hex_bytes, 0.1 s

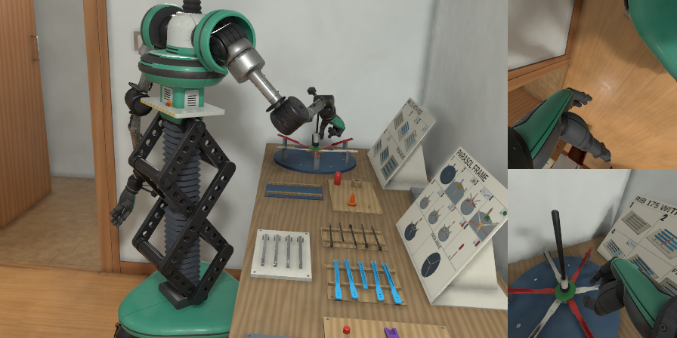R 310 541 1983, -22 90 38, 86 -1 51, 12, tips 15 28 124, 15 67 126, 7 42 72, -10 40 65, -21 39 59. L -556 937 1981, -60 51 -62, 1 -76 -65, 96, tips 15 12 123, 21 -106 124, 4 -106 125, -13 -107 122, -28 -104 102. Base. Camera 1426, 1 33 94, 100 -4 0

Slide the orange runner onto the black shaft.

6E77917587857FE922DF4800800800800800800800800800800800800800800800800800800800800800000800800800800800800800800800800800800800800800800800800
